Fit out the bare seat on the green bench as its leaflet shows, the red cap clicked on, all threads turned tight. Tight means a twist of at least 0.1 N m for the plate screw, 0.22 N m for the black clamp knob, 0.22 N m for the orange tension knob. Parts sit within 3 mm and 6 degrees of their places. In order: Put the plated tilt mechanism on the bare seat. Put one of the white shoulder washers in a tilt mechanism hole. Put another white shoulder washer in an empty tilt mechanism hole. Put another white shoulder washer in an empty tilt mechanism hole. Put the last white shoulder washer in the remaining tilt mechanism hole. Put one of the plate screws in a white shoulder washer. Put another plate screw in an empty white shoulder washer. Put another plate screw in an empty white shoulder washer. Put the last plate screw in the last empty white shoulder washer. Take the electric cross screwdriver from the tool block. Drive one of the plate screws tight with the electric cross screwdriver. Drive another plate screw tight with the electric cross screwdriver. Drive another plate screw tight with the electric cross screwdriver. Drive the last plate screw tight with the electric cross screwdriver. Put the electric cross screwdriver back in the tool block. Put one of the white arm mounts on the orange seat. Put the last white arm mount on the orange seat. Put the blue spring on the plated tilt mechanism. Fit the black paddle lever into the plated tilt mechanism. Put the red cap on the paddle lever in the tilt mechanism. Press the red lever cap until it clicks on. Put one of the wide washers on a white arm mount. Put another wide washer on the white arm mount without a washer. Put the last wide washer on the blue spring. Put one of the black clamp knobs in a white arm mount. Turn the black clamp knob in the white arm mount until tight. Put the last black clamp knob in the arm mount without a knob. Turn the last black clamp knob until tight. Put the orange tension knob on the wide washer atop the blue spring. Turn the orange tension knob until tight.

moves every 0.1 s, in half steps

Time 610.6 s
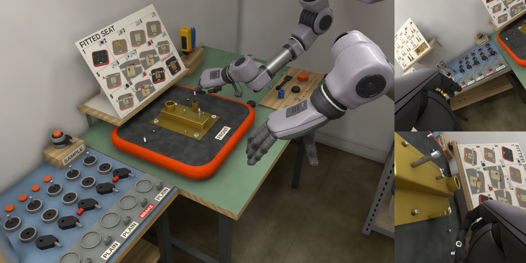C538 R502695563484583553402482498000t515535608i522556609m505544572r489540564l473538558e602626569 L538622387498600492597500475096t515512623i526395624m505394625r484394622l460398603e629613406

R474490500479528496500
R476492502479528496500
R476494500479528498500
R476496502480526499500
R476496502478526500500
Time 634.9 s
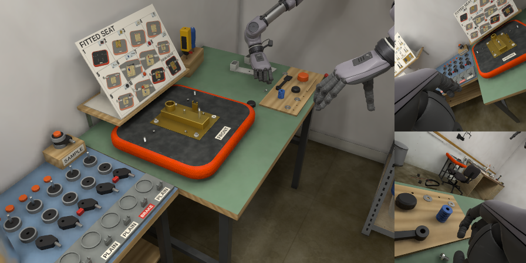C538 R569713607508598484520483403009t515529608i522564610m505543574r489540566l473537559e616616652 L582622431498600492597500476096t515512623i526395624m505394625r484394622l460398603e673613451

hold
R502516502500502500500t501502500i500499500
R507534503500504500500t501504499i500497499m500500498r500500498l500500498
R508542501500506500500t500502500i500499500m500500499r500500501l500501500
R508540501t500502499i500498499m500500498r500500499l500500499
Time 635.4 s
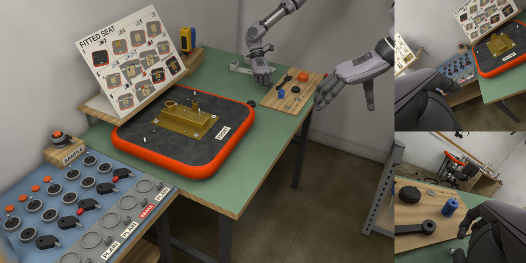C538 R571720607508598484517483403006t516532608i522562609m505543573r489540566l473538559e615619649 L582622431498600491597500476096t515512623i526395624m505394625r484394622l460398603e673613451

R504532501500502500500t500499501i500500501m500500501r500500501l500500501
R502522500
R500512500
hold
Ri500501500
hold
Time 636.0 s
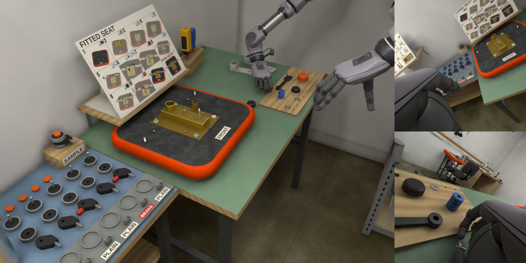C538 R571724607508598484516483403006t516531608i522562610m505543574r489540566l473538559e613621645 L582622431498600492597500476096t515512623i526395624m505394625r484394622l460398603e673613451

Rt500502500i500498500
Rt500505500i500495500
hold
Rt500504500i500494500
Ri500495500
Rt500499499i500498499
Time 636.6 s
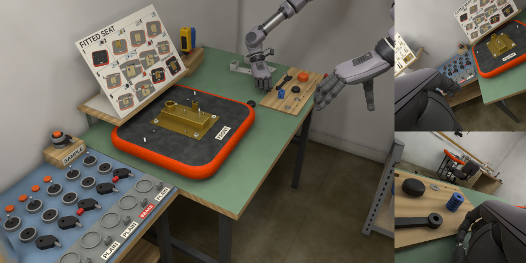C538 R571724607508598484516483403000t516536609i522556611m505543574r489540566l473538559e613621645 L582622431498600492597500476096t515512623i526395624m505394625r484394622l460398603e673613451

Rt500500499i500499498m500500498r500500498l500500498
Rt500501498m500500497r500500497
Rt501504499i500497499m500500497l500500497
Rm500500497r500500497
Rm500500497r500501498l500501498
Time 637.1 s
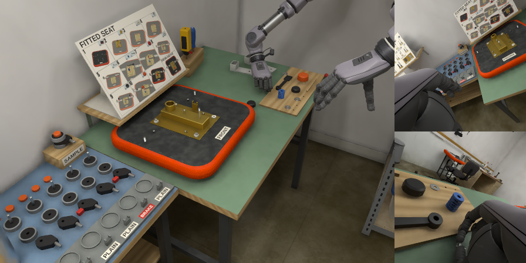C538 R571724607508598484516483403000t516536608i522555610m505544570r489540562l473538556e613621645 L582622431498600492597500476096t515512623i526395624m505394625r484394622l460398603e673613451

Rr500501498
R500498500t500502499
R500494500
R500488500
R500484500500502500500
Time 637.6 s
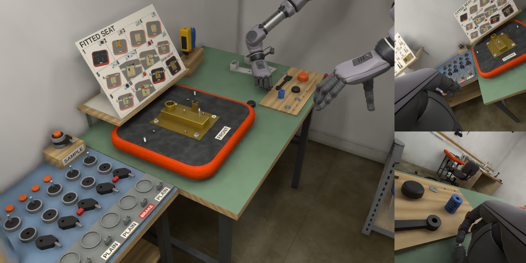C538 R571722608508598484516483403000t515536608i522555610m505544568r488541561l473539555e614620646 L582622431498600492597500476096t515512623i526395624m505394625r484394622l460398603e673613451

R498480502500506500500
R499476504500510500500
R500474510502516500500
R500478512502522502500
R498478514502528502500
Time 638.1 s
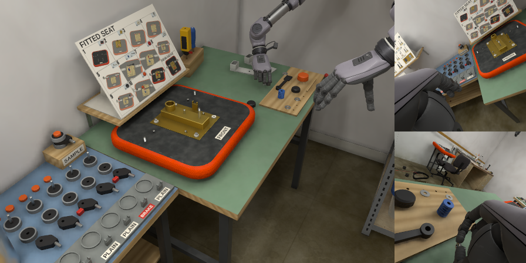C538 R570716610505599485502485401000t515536608i522555610m505544568r488541561l473539555e619615653 L582622431498600492597500476096t515512623i526395624m505394625r484394622l460398603e673613451

R499478516502532502500
R499480516502536502500
R499482518504536501500
R497484519504536499500
R497484519504536499500
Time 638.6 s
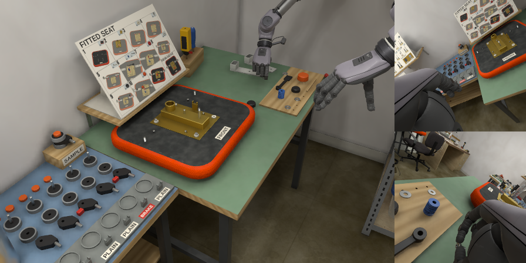C538 R570711615501599488470488405000t515536608i522555610m505544568r488541561l473539555e625607662 L582622431498600492597500476096t515512623i526395624m505394625r484394622l460398603e673613451

R496488515502532502500
R498492513502528502500
R498496511502522502500
R499500506502516500500
hold
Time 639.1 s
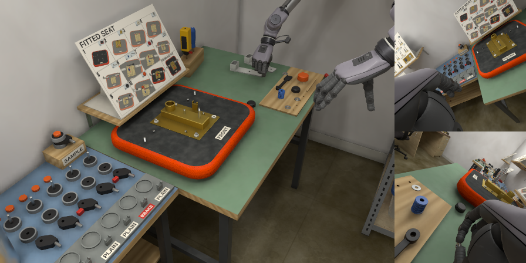C538 R569709618498599490450490414000t515536608i522555610m505544568r488541561l473539555e630604665 L582622431498600492597500476096t515512623i526395624m505394625r484394622l460398603e673613451

R500500500
hold
hold
B501501499
B506505496
R500500500 B515511489
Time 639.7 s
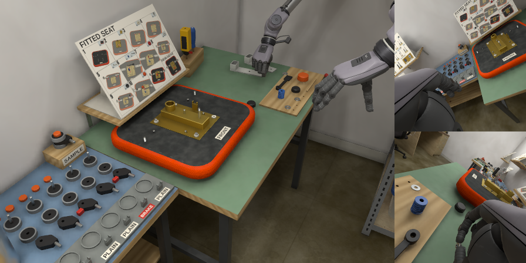C538 R569709617498599490450490414000t515536608i522555610m505544568r488541561l473539555e631604664 L581623430498600492597500475096t515512623i526395624m505394625r484394622l460398603e672613450

B525518481
B535525474
B543530469
B549535464
B552537461
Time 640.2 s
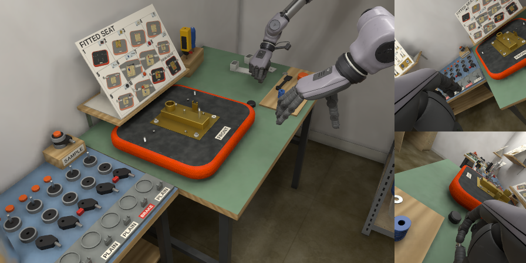C538 R563709602497599490440490420000t515536608i522555610m505544568r488541561l473539555e630604644 L554622415497600492593500464096t515512623i526395624m505394625r484394622l460398603e650613427

B552537461
B548534464
B545532466
B539527471
B531521477
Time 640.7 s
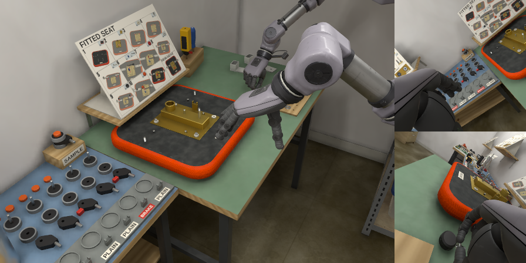C538 R555709586495599490431490428000t515536608i522555610m505544568r488541561l473539555e627604619 L523622402496600492588500453096t515512623i526395624m505394625r484394622l460398603e617613401

B519514486
B509507493
hold
R503500504
hold
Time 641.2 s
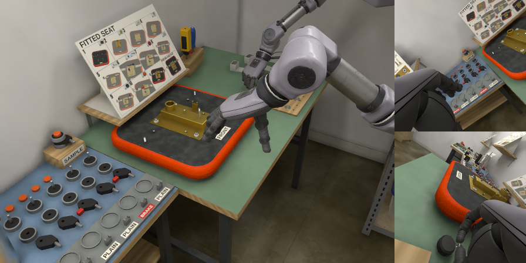C538 R554709585495599491430490430000t515536608i522555610m505544568r488541561l473539555e626604614 L518622401496600493587500451096t515512623i526395624m505394625r484394622l460398603e610613396

hold
hold
hold
R484500503500508500500
R466502504500518500500
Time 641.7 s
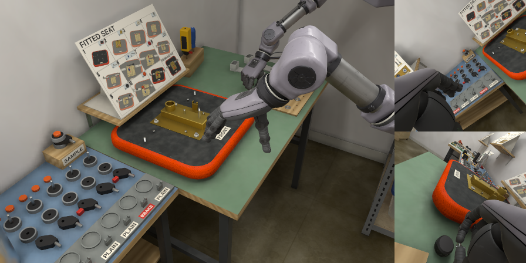C538 R552709585495599491427490433000t515536608i522555610m505544568r488541561l473539555e625604613 L518622401496600492587500451096t515512623i526395624m505394625r484394622l460398603e611613396

R450502507502526500500
R445504510502532500500
R443504510502536500500
R447504511502538500500
R456506514502538500500
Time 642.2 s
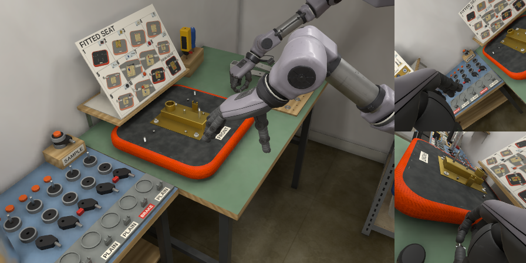C538 R537710588494600493410492458000t515536608i522555610m505544568r488541561l473539555e624611605 L518622400496600492587500451096t515512623i526395624m505394625r484394622l460398603e611613396

R462506515502538500500
R470504515502538500500
R474504515502538500500
R482506515504538499500
R489506516504538499500
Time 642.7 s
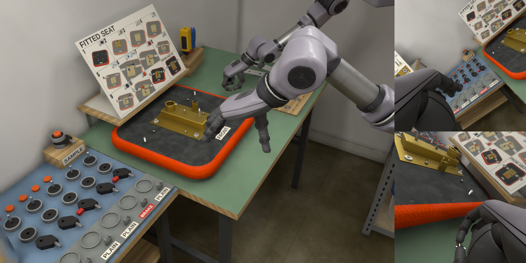C538 R531712592494600497401494491000t515536608i522555610m505544568r488541561l473539555e623618595 L518622401496600492587500451096t515512623i526395624m505394625r484394622l460398603e611613396

R497506519502538500500
R503508520502538500500
R512508520502538500500
R518506519500538500500
R524506522500538500500
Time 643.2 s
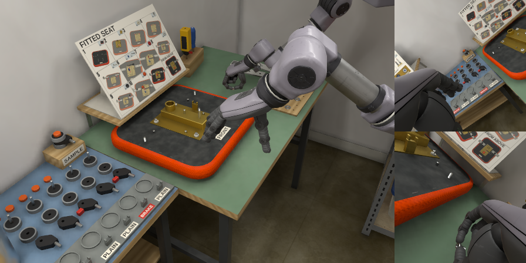C538 R533713598494600500404495526000t515536608i522555610m505544568r488541561l473539555e624619592 L518622401496600492587500451096t515512623i526395624m505394625r484394622l460398603e611613396

R530506523500538500500
R539506524500538500500
R545508525500536498500
R551510526500536498500
R555510525500536498500
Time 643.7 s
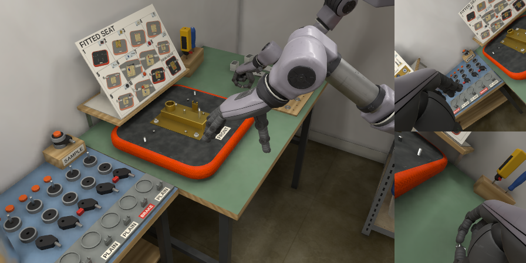C538 R545716604496600501418496557000t515536608i522555610m505544568r488541561l473539555e629617591 L518622401496600492587500451096t515512623i526395624m505394625r484394622l460398603e610613396

R557512525500534498500
R552512521500528498500
R539510516500520500500
R524510508500512500500
R513508504
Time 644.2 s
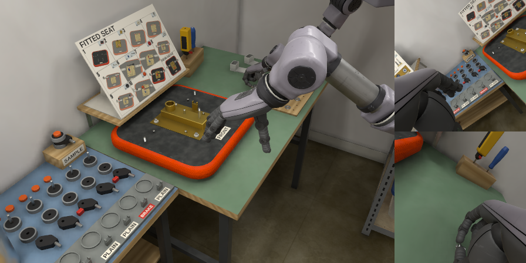C538 R556718608497600502431496572000t515536608i522555610m505544568r488541561l473539555e633615590 L518622401496600492587500451096t515512623i526395624m505394625r484394622l460398603e610613396

R507504503500502498500
hold
hold
hold
R500510500
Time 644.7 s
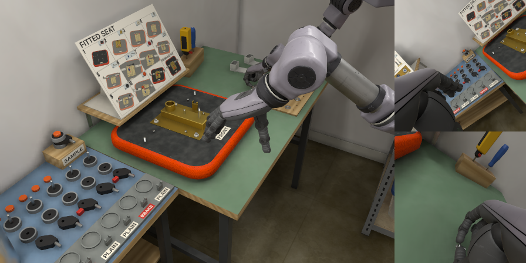C538 R556719609497600501431497572000t515536608i522555610m505544568r488541561l473539555e633615590 L518622401496600492587500451096t515512623i526395624m505394625r484394622l460398603e611613396

R500520498502502502500
R500520498
R500516498500500500500
R500512500
R500510500
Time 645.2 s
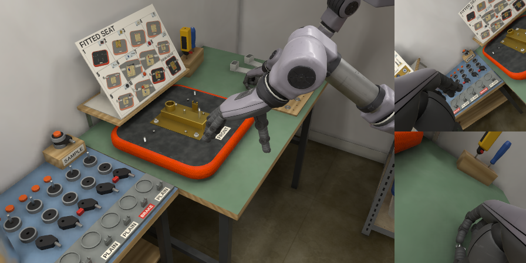C538 R556723608497600502431496573000t515536608i522555610m505544568r488541561l473539555e631618588 L518622401496600492587500451096t515512623i526395624m505394625r484394622l460398603e611613396

hold
hold
hold
Rt501501500i500498499
Rt499500500i500499500
